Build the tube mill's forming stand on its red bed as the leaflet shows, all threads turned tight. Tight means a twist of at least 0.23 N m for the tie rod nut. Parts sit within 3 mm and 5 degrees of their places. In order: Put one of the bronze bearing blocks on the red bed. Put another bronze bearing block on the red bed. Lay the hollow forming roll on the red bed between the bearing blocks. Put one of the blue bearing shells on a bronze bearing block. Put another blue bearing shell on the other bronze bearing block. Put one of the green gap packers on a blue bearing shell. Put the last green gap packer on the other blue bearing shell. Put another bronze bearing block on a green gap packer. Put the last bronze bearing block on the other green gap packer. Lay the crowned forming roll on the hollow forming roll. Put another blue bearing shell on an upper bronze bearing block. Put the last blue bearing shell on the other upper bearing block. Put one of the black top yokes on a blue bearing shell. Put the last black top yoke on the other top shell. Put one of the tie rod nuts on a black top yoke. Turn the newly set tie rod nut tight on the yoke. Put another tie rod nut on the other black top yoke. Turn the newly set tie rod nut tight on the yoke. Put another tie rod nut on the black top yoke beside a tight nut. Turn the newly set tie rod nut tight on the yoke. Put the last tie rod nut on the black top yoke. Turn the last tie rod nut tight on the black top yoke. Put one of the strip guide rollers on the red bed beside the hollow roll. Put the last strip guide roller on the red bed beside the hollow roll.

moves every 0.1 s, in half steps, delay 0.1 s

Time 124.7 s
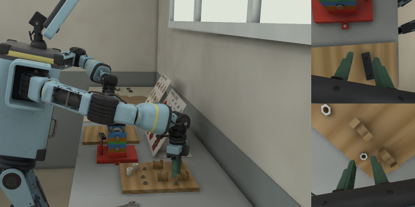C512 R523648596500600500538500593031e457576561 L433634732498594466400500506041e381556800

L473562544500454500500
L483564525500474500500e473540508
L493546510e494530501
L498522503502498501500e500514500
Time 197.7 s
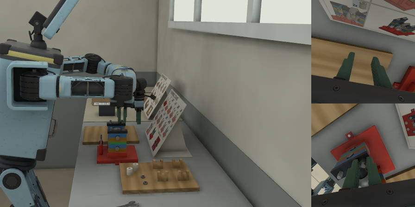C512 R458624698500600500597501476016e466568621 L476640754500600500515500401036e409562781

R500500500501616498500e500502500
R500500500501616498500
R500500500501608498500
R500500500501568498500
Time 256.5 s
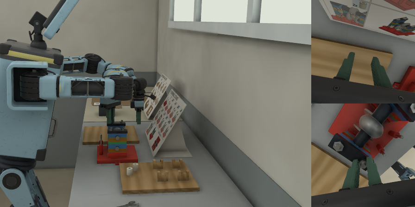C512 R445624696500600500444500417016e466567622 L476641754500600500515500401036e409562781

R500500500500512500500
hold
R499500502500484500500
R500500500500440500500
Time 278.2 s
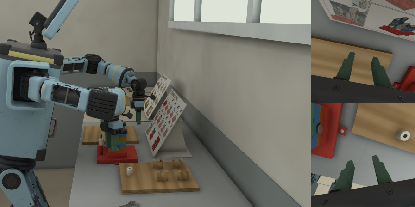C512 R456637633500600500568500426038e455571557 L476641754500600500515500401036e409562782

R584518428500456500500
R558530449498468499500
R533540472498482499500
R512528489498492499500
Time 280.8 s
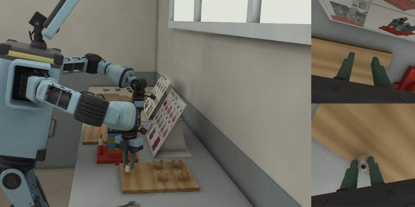C512 R473649619500600500587500451021e449573549 L476640754500600500514500401036e409562781

R414468565501534498500
R410468567502536501500e532500545
R411468568502534501500e540500560
R412468571500536500500e543504576
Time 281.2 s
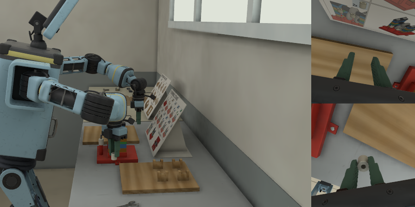C512 R455642632500600500573500432021e454573556 L476641754500600500515500401036e409562781

R414468575500538500500e545506595
R423466581502538501500
R435468591502538501500
R454466599500536500500
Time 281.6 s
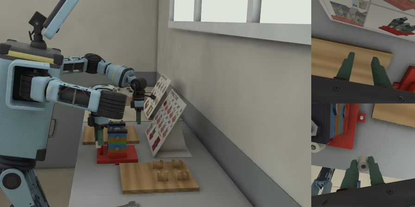C512 R436634648500600500552500414021e464574576 L476641754500600500515500401036e409562781

R480468607500534500500
R502472609502532501500e507486608
R518476603502528501500
R525480593503524499500
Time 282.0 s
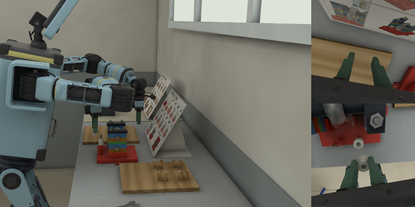C512 R430628671500600499528499404021e468573604 L476641754500600500515500401036e409562781

R518498563501516498500
R511516534501508498500
R506516513
hold
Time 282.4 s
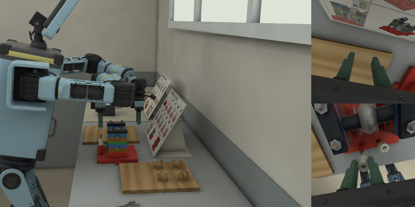C512 R434627686500600500515500401021e467573616 L476641754500600500515500401036e409562781

hold
hold
R500514500
R503526499
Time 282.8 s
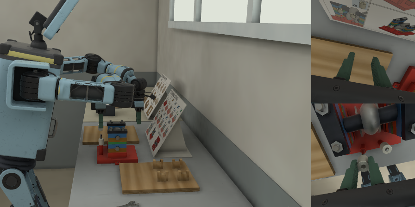C512 R434627686500600500515500401021e467573616 L476640754500600500514500401036e409562781

R503526499
R502524501
R500522500
R500520500
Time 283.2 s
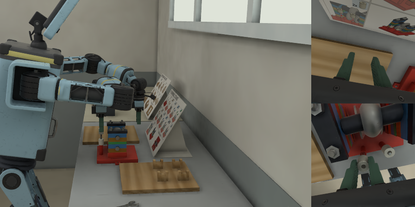C512 R435633686500600500515500401021e466576616 L476640754500600500515500401036e409562781

R500512500
hold
hold
R500512500
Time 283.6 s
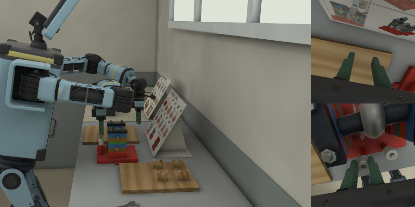C512 R435636686500600500515500401021e466578616 L476640754500600500515500401036e409562781

R500526500
R500528500
R500522500
R500512500
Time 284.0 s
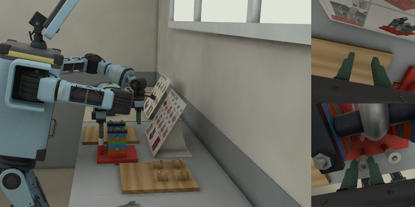C512 R435640686500600500515500401021e466581616 L476641754500600500515500401036e409562781

hold
hold
R500508500500500500511
hold
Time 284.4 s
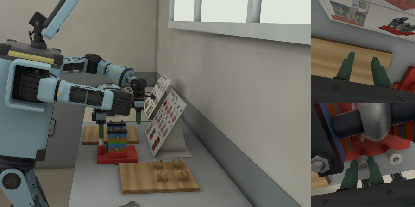C512 R435641686500600500515500401021e465581616 L476641754500600500515500401036e409562781

hold
hold
R501486498
R500462500e504472501
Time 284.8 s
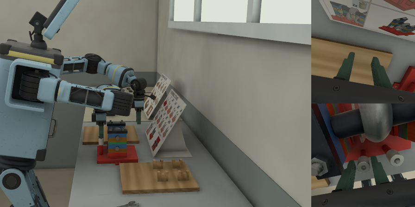C512 R435641686500600500515500401032e465582616 L476640754500600500515500401036e409562781

R501436498
R504412498
R511402491499502502540
R517398485499502502540
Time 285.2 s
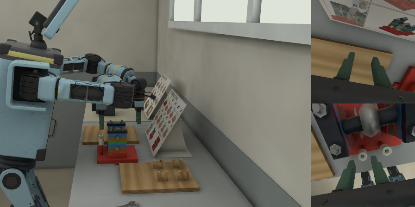C512 R435626686500600501515501401032e467574615 L476640754500600500515500401036e409562781

R520398480500500500540
R522400478500500500540
R519410482499500502540e501444481
R516428487499500502530
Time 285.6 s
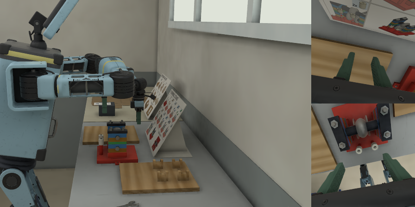C512 R440604681500600501514501401087e468562611 L476640754500600500514500401036e409562781

R510454492
R505480496
R501496498
hold
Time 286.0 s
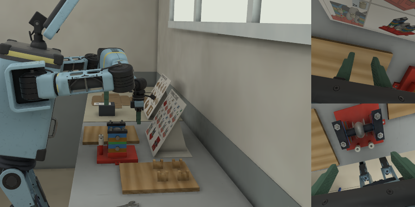C512 R442595680500600500515500401110e468555608 L476641754500600500515500401036e409562781

hold
hold
hold
hold
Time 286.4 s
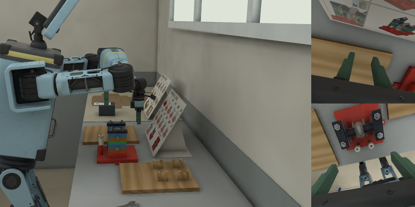C512 R442595680500600500515500401110e468555608 L476640754500600500515500401036e409562781

hold
hold
hold
hold
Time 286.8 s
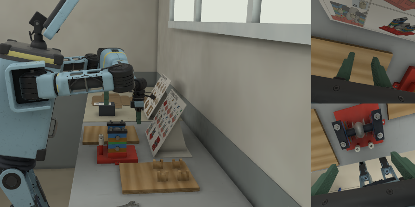C512 R442595680500600500515500401110e468555608 L476640754500600500515500401036e409562781

done
